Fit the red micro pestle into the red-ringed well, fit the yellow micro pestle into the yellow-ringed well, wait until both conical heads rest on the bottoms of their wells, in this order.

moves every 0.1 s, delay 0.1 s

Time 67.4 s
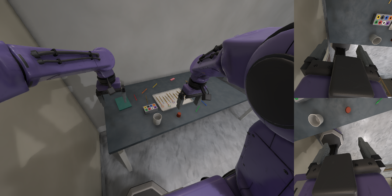C544 R554599337500600500597500526094e535510263 L459593337500600500597500526094e439517258 E485543

hold
B500500497
B500500489
B500500477
B500500464
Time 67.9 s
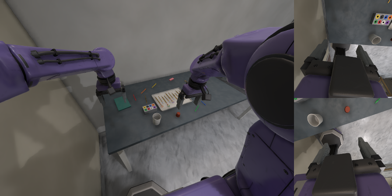C544 R554599337500600500597500526094e535510263 L459593337500600500597500526094e440517258 E485543

R502500500 L502500500 B500500452
R502500499 B500500442
R502500499 L502500500 B500500434
B500500427
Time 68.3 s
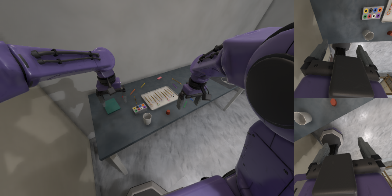C544 R554599337500600500597500526094e535510263 L459593337500600500597500526094e440517258 E485543

L501499500 B500500421
B500500417
R501500500 B500500415
L501500500 B500500414
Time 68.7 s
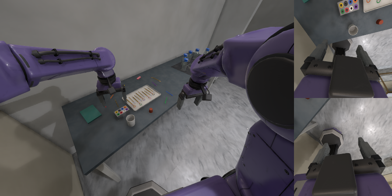C544 R554599337500600500597500526094e535510263 L459593337500600500597500526094e440517258 E485543

B500500416
B500500419
B500500425
B500500431
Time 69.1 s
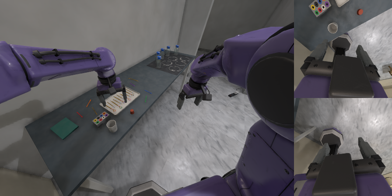C544 R554599337500600500597500526094e535510263 L459593337500600500597500526094e440517258 E485543

L499500499 B500500439
B500500449
B500500460
R498500500 L498499500 B500500472
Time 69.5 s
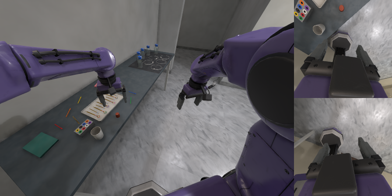C544 R554599337500600500597500526094e535510263 L459593337500600500597500526094e439517258 E485543

B500500483
R497500500 L497500500 B503500492
B514500491
B531500482
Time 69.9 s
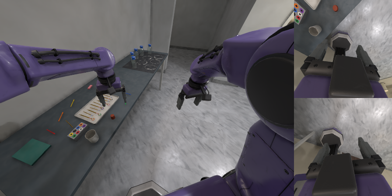C543 R554599338500600500597500526094e535510264 L458593337500600501597500526094e439517259 E485543

R500501503 L500502503 B546499472
B554498466
B555498465
B549499470
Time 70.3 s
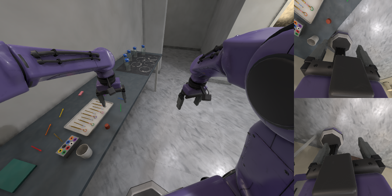C544 R554599337500600500597500526094e535510262 L459593337500600500597500526094e440517257 E485543

B536499479
L500497496 B519500489
R500498497
hold
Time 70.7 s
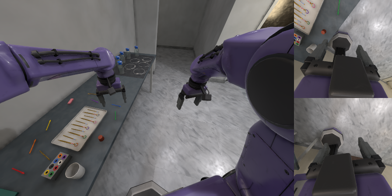C544 R554599337500600500597500526094e535510262 L459593337500600500597500526094e440517257 E485543

hold
hold
hold
hold
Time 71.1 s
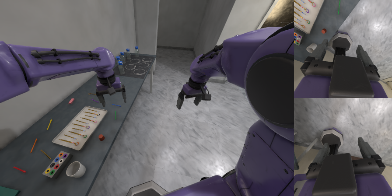C544 R554599337500600500597500526094e535510263 L459593337500600500597500526094e439517258 E485543

hold
R500499498
hold
hold
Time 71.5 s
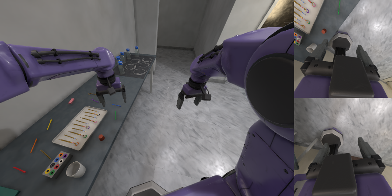C544 R554599337500600500597500526094e535510263 L459593337500600500597500526094e439517258 E485543

hold
hold
E504500
E521501
E549503
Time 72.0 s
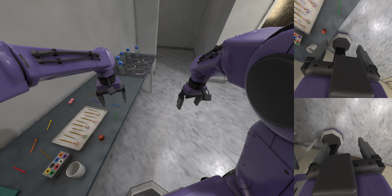C544 R555599337500600500597500525094e535510263 L459593337500600500597500525094e440517258 E485543

E584505
E616506
E642508
E658509
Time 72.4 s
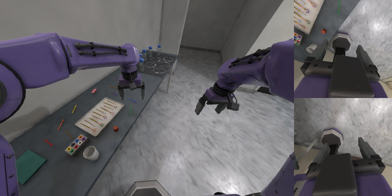C545 R587599313500600500600500492094e544509249 L497592345500600500600500492094e453517276 E504544

E664509
E658509
E642508
E616506
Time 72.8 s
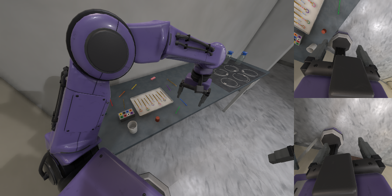C547 R620598243500600500574500433094e548508218 L568592322500600500574500433094e491516295 E542547

E583504
hold
hold
hold
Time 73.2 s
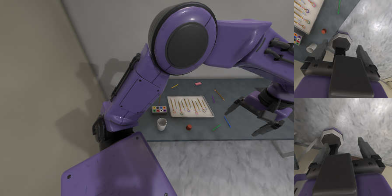C548 R618598201500600500547500412094e541508202 L596591294500600500547500412094e514515294 E562548

hold
hold
hold
hold
L494500507499499500487
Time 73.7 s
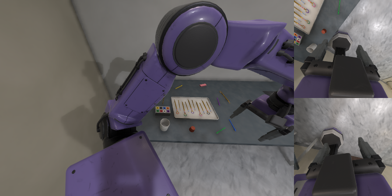C548 R617598199500600500546500411094e541508202 L597591292500600500546500411094e515515294 E563548

L487501516499497500474
L474503533497494500500
L462506547495491501486
L454509557494488501500
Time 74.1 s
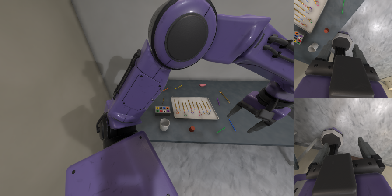C548 R617598199500600500546500411094e541508202 L592592299500600498549498413055e512514297 E563548

L451513560493486501487
L451516560493485502500
L451517560493485502487
L452519560493485503500
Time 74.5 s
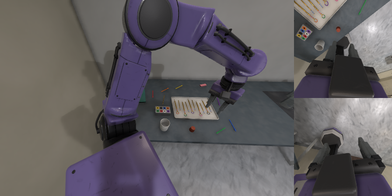C548 R617598199500600500546500411094e541508202 L574597322500599489565491424028e498511310 E563548

L452520560493485503500
L453522559493485504500e476511534
L453523559493485504500e478514534
L454525559492484505500
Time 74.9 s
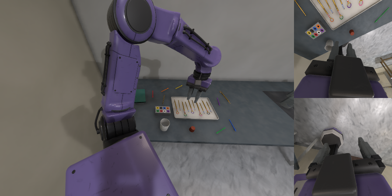C548 R617598199500600500546500411094e541508202 L560603339500598481576488436028e491513319 E563548

L454526559492484505500
L454526559492484505500
L454527558493484506500
L455528558493484506500
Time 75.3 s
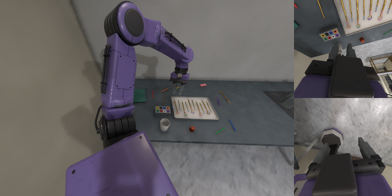C548 R617598199500600500546500411094e541508202 L542613361499595470588486455028e484521333 E563548

L455530558492484507500
L456531558492484507500
L457533557492483508500e501543535
L458535556492483508500
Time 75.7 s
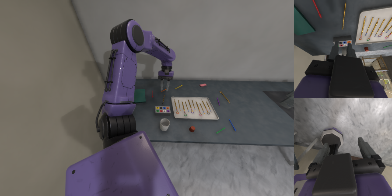C548 R617598199500600500546500411094e541508202 L528623381498592460596490473028e484532344 E563548

L459537554492483509500
L465536546493485508500
L473533536495488507500
L483526523497492505500
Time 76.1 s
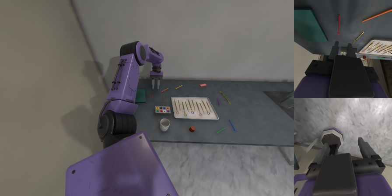C548 R617598199500600500546500411094e541508201 L515635397498587451600498492028e487551354 E563548

L490519513
L497511506
hold
hold
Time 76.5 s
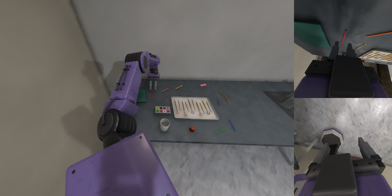C548 R617598199500600500546500411094e541508202 L513641400497586450600500495028e488559356 E563548

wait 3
L500505500
L500510499
L500516499
L501518500
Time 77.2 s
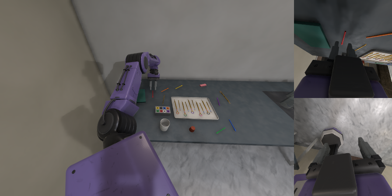C548 R617598199500600500546500411094e541508202 L513643400497587450600500495028e489560356 E563548

L500517500
L500514500
L500510500
L500507500
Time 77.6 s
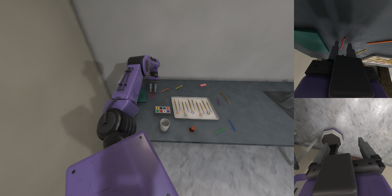C548 R617598199500600500546500411094e541508202 L513648400497587450600500495028e490564356 E563548

hold
hold
hold
L500500500500500500472
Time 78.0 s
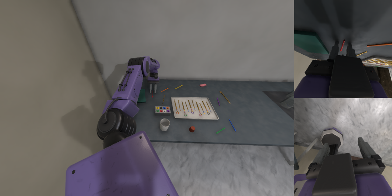C548 R617598199500600500546500411094e541508202 L513649400498587450600500495028e490564357 E563548

hold
hold
hold
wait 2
L500492499
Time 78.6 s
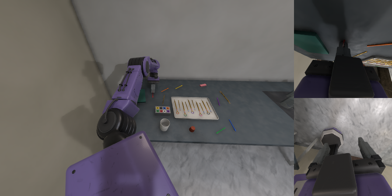C548 R617598199500600500546500411094e541508202 L513649400498587450600500495004e490564357 E563548

L502483497499503498500
L509474491497513491500
L517470484494526483500
L523472478492535476500
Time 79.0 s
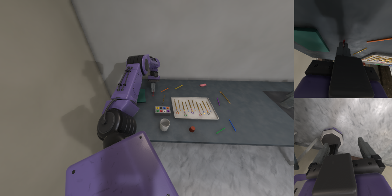C548 R617598199500600500546500411094e541508202 L514644399498586449599495488004e488559356 E563548

L524476474491538473500
L524480472491538471500
L522482469491537470500
L520483468491537469500
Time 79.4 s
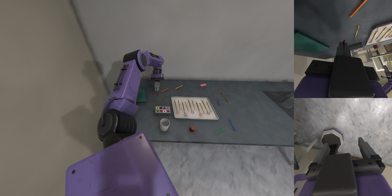C548 R617598199500600500546500411094e541508202 L521636391500582442582467454004e486557356 E563548

L518483466492536468500
L515483466492535467500
L513483466492534466500e475501501
L510483466493533466500e473505502
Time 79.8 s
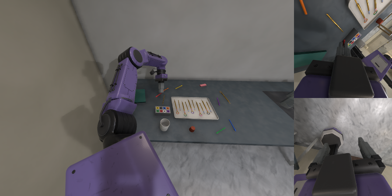C548 R617598199500600500546500411094e541508202 L528630379503574433532436430004e479554356 E563548

L508484466493532465500
L505484466493532464500
L502485467493531463500
L499487468494530462500
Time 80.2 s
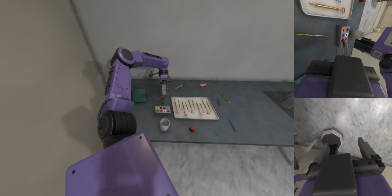C548 R617597199500600500546500411094e541508202 L531624367505567426476429434004e469557356 E563548

L496488470494529461500
L494491472494528460500
L492493473494527460500
L490497475495526459500
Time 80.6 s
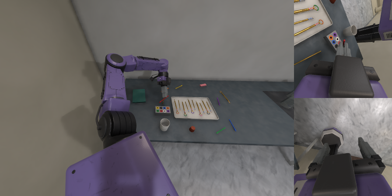C548 R617597199500600500546500411094e541508202 L530620357507559419427448456004e458565356 E563548

L488500478495525459500
L488503482496521463500
L490506487497517470500
L494509491498511480500
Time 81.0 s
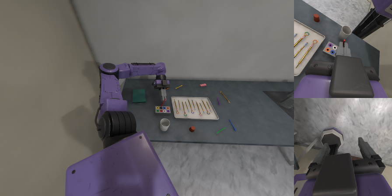C548 R617597199500600500546500411094e541508202 L526621350509550414402487482004e450575354 E563548

L497510494499506489500
L499508496
hold
hold
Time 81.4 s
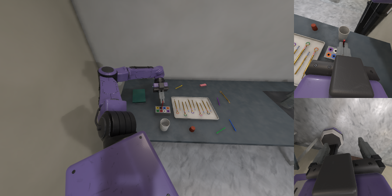C548 R617597199500600500546500411094e541508202 L525623348509548413401501490004e449577354 E563548

hold
hold
L500501500
L500503500
L499505500
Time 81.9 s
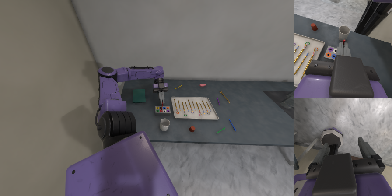C548 R617597199500600500546500411094e541508202 L525624348510548413401500489004e450577354 E563548

L499507500
L500508500
L500509500
L501510500
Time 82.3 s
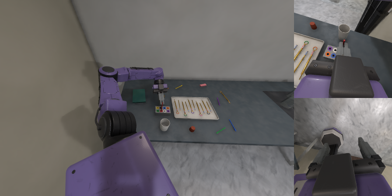C548 R617597199500600500546500411094e541508202 L525627348509548413401500489004e451576354 E563548

L500511500
L500511500
L500511500
L500511500
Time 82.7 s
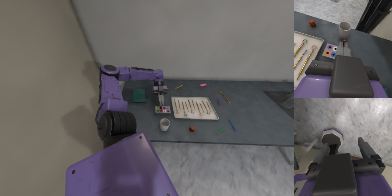C548 R617597199500600500546500411094e541508202 L524630348509548413401500489004e452574355 E563548

L500510500
L500509500
L500507500
L500505500
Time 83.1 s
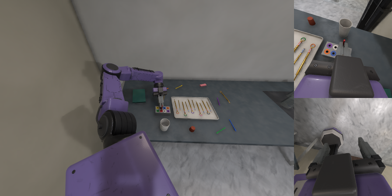C548 R617597199500600500546500411094e541508202 L524634348509548413401500489004e454573356 E563548

L500503500
hold
L500501500
hold
hold
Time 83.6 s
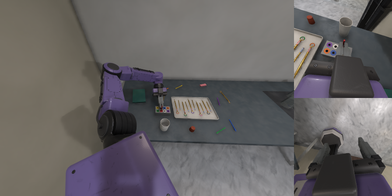C548 R617597199500600500546500411094e541508202 L525634348510548413401500489004e455572356 E563548

hold
L500500499500500500514
hold
hold
hold
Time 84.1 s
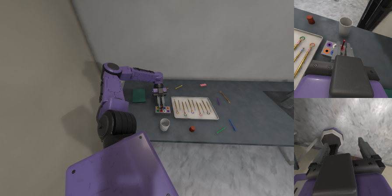C548 R617597199500600500546500411094e541508202 L525635348510548413401500489018e455572356 E563548

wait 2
L500495508
L502490517
L509485536504500495500
L517483550509501490500
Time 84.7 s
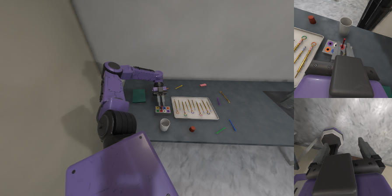C548 R617597199500600500546500411094e541508202 L525632353510548413401501489018e458570356 E563548

L525485557516501483500
L529489555522502478500
L530494551526503475500
L530496548529505475510
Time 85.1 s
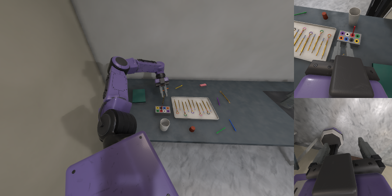C548 R617597199500600500546500411094e541508202 L534628371521562425404526494018e466565357 E562548

L530499546531506476500
L531500544532507477500
L531501543533508479500
L531501541534509480500
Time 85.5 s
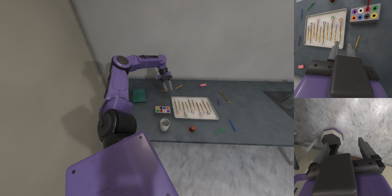C548 R617597199500600500546500411094e541508202 L544628386535578447414549516028e468564358 E563548

L530503539535509482500
L529504538536510484500
L529505536537510487500
L529505535538510489500
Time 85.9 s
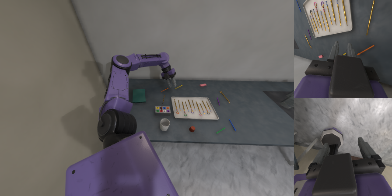C548 R617597199500600500546500411094e541508202 L554629399546585476428552546028e468564358 E563548

L529507533539511491500
L528509532539511493500
L527512529540511495500
L525514527539510497500
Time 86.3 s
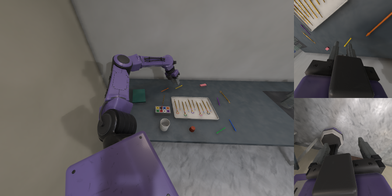C548 R617597199500600500546500411094e541508202 L564632410552585507439531573028e470563358 E563548

L521515521535509499500
L517515516529507500500e514498501
L512515510519504500500e513498500
L507514506510502500500e511502501
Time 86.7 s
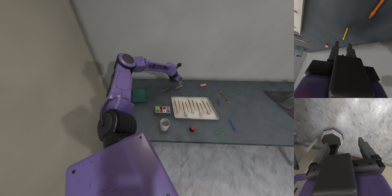C548 R617598199500600500546500411094e541508202 L570637416554578532447503585028e474562358 E563548

L504510503504501500500
hold
hold
hold
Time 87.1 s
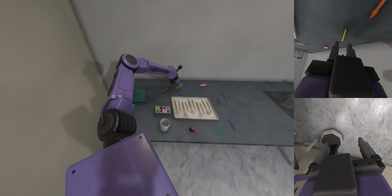C548 R617598199500600500546500411094e541508202 L571640417555577534447500585028e476563358 E563548

L499505499
L499510500
L499517500500501500500
L499519500
L500517499
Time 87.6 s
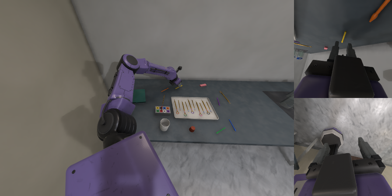C548 R617598199500600500546500411094e541508202 L571643417555577534448500585028e478565358 E563548

L500514500
L500509500
L500506500
hold
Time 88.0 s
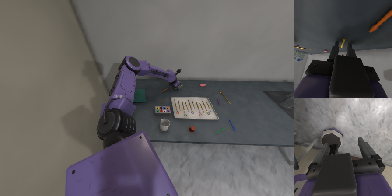C548 R617598199500600500546500411094e541508202 L571648417555577533448500586028e479566358 E563548

hold
hold
L499500500500500500472
hold
